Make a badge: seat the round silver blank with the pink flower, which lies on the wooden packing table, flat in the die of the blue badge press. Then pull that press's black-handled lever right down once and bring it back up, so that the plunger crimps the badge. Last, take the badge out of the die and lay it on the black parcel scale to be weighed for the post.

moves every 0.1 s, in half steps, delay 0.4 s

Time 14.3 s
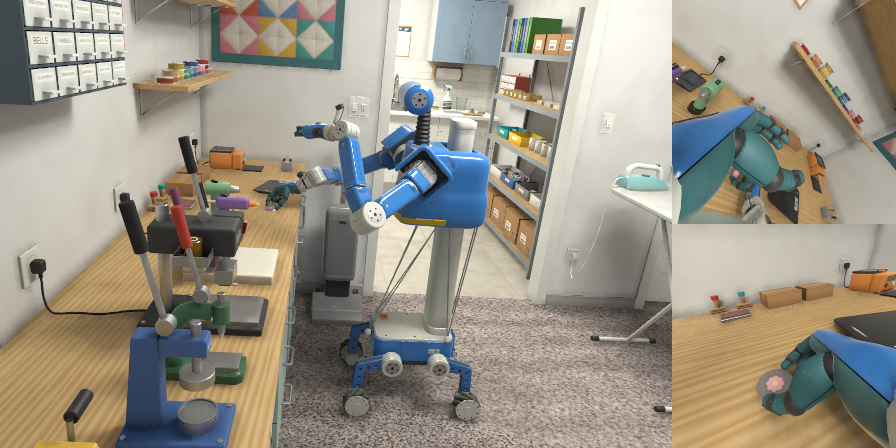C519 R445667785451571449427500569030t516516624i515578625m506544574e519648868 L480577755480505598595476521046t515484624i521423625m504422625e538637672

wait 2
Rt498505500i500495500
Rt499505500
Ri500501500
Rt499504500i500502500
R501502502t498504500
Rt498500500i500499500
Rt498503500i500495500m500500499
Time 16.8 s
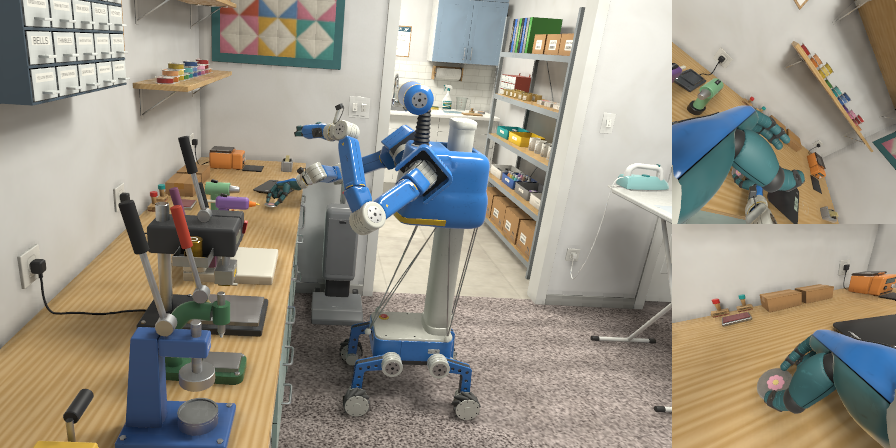C519 R445662785452571448427501568024t516521624i515575625m506544566e518647868 L480577755480505598595476521046t515484624i521423625m504422625e538637672

R551460577
R555474586e543486583
R557476588
R555476586
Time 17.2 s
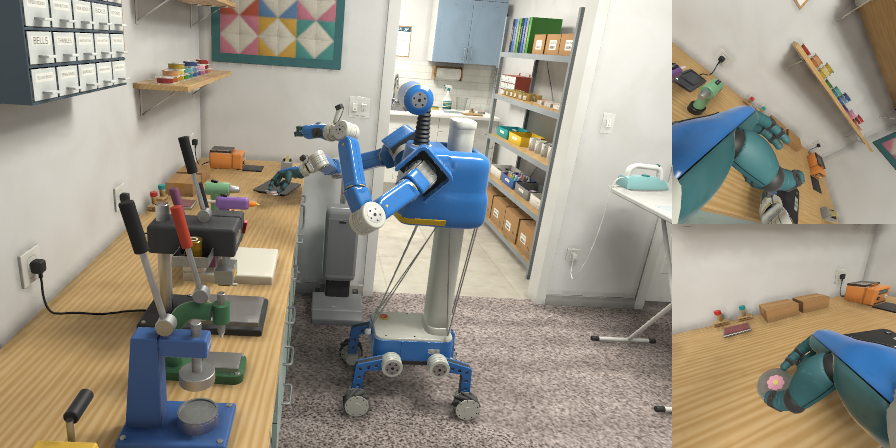C519 R448649789452571448427500569024t516521624i515575625m506544566e516641870 L480577755480505598595476521046t515484624i521423625m504422625e538637672

R554478584
R549480573
R543484563e555476559
R531486546
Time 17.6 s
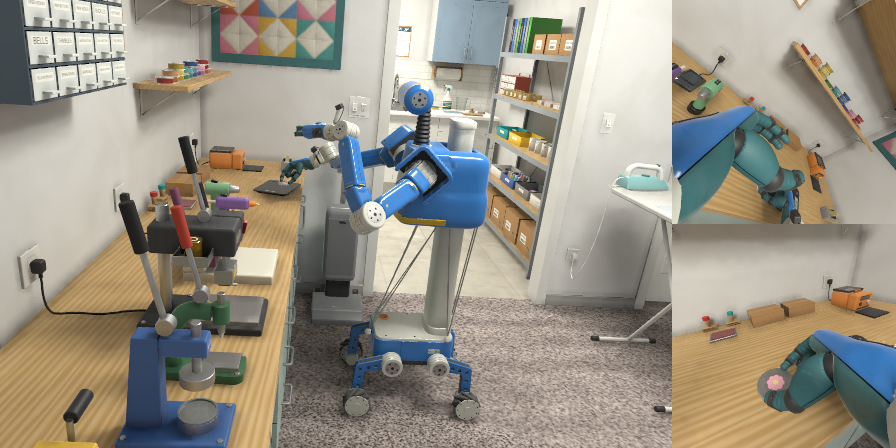C519 R459643806452570448427500569024t516521624i515575625m506544566e524638886 L480577755480505598595476521046t515484624i521423625m504422625e538637672

R522488533
R513492518
hold
hold
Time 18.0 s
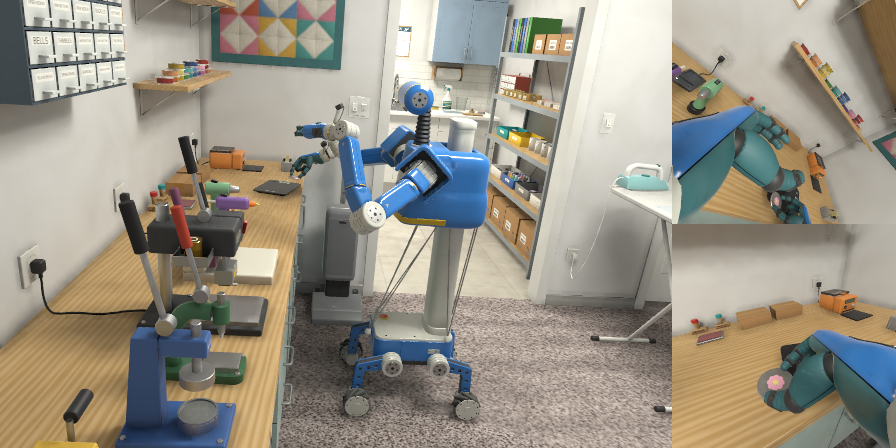C519 R468640820452571448427500568024t516521624i515575625m506544566e536635900 L480577756480505598595476521046t515484624i521423625m504422625e538637672

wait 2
B500501500
B500502500
B500505500
B500509500
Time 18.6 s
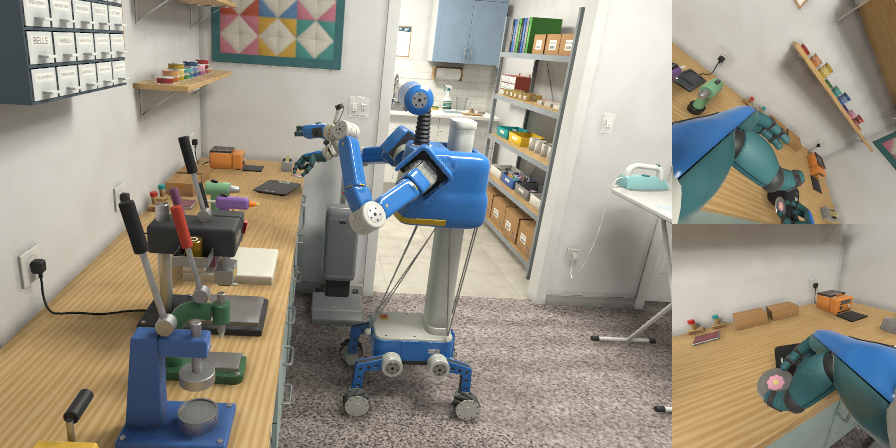C519 R470639824452571448427500568024t516521624i515575625m506544566e541633904 L480577756480505598595476521046t515484624i521423625m504422625e538637672

B500513500
B500516500
B500520500
B500523500
